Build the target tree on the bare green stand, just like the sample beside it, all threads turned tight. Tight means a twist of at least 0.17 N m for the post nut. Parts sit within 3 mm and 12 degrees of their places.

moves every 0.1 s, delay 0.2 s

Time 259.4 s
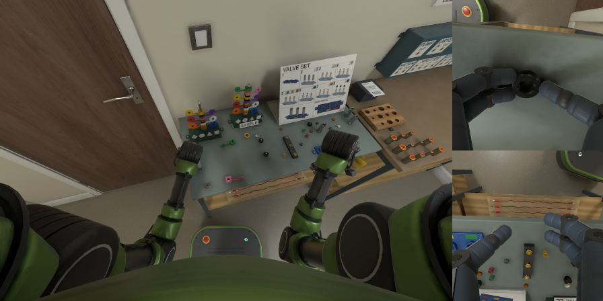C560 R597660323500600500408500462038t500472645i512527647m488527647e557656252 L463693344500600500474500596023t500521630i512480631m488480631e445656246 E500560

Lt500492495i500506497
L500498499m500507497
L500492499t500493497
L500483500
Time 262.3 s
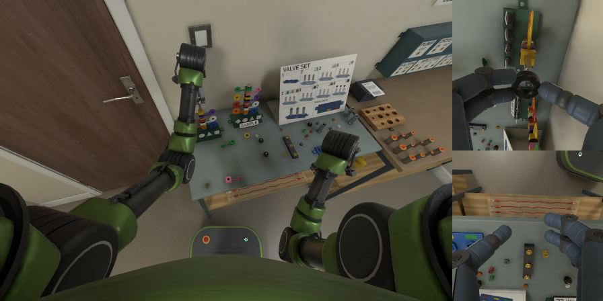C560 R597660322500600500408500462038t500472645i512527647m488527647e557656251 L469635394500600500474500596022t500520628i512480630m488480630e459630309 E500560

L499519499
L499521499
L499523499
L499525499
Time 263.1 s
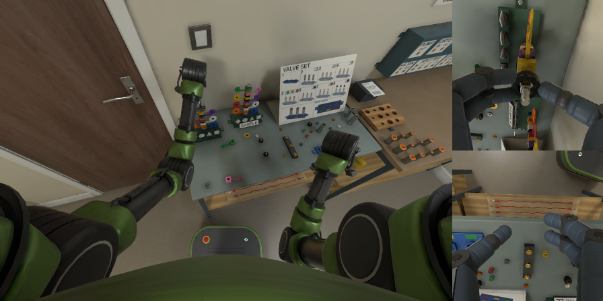C560 R597660323500600500408500462038t500472645i512527647m488527647e557656251 L469647394500600500474500596022t500520628i512480630m488480630e457635304 E500560

L499510499
Lt500494499m500507496
L499501499
hold
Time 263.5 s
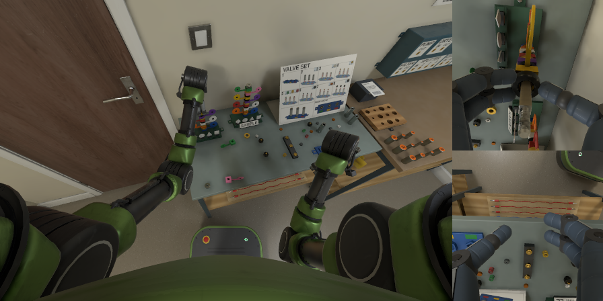C560 R597660323500600500408500462038t500472645i512527647m488527647e557656251 L469654394500600500474500597022t500520628i512480630m488480630e457636302 E500560

hold
Lt500497498i500503498m500504498
L500498499t500500499i500501500m500500501
L500497499t500502500i500498500m500498500
L500495499t500503500i500497500m500497500
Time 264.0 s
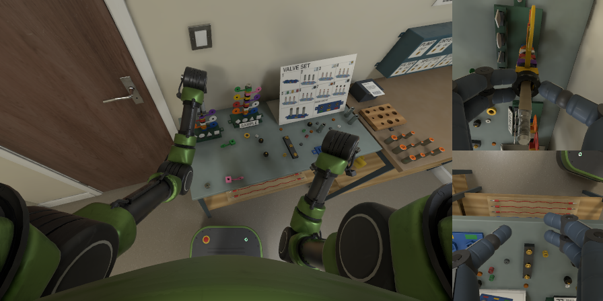C560 R597660323500600500408500462038t500472645i512527647m488527647e557656251 L469654394501600500475500597023t500520630i512480630m488480630e457637302 E500560

L499489499t500504500i500496500m500496500
L499480498t500507500i500493500m500493500
L500464497
L501450494
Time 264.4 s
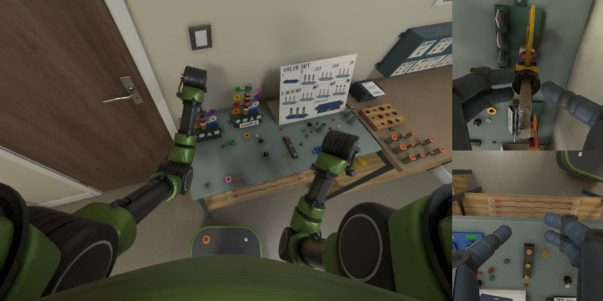C560 R597660323500600500408500462038t500472645i512527647m488527647e557656251 L469653394501600500475500597028t500523630i512478630m488478631e457636302 E500560

L505441485500501500500
L510444475500502500500
L515471462
L519503452
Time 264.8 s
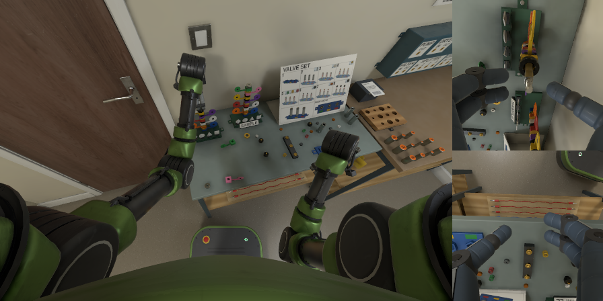C560 R597660322500600500408500462038t500472645i512527647m488527647e557656251 L469639393501600500475500597039t500529630i512472630m488472631e458633306 E500560

L522529447
L523540445
L523542444
L524541442499501500500
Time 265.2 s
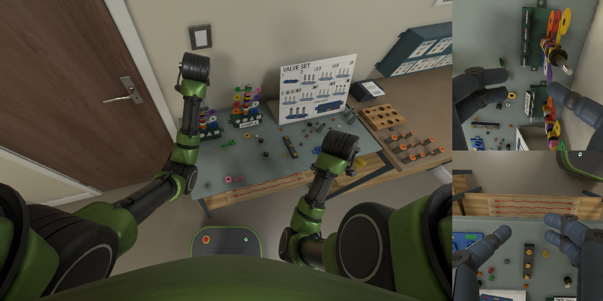C560 R597660323500600500408500462038t500472645i512527647m488527647e557656251 L476637377501600501476500597040t500529630i512472630m488472631e461640296 E500560

L525539441499502500500
L526537440499504500500
L526535439500505500500
L527533439500505500500
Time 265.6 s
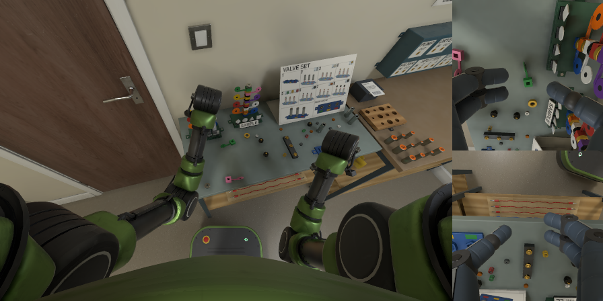C560 R597660323500600500408500462038t500472645i512527647m488527647e557656251 L484650359500600500477500597040t500529630i512472630m488472631e460649278 E500560

L527533439500506500500
L527533439499507500500
L525534441499507500500
L523533445499506500500
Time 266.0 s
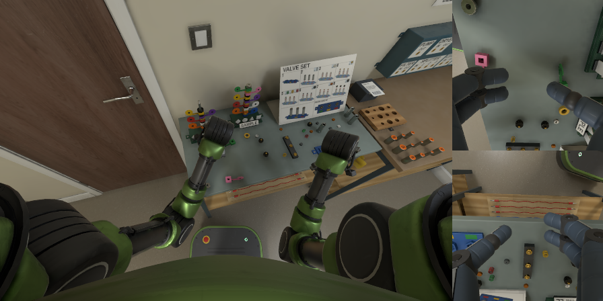C560 R597660323500600500408500462038t500472645i512527647m488527647e557656251 L492660342500600501482499598040t500529630i512472630m488472631e457653265 E500560

L518529457500505499500
L512523470
L506514484
L503507492
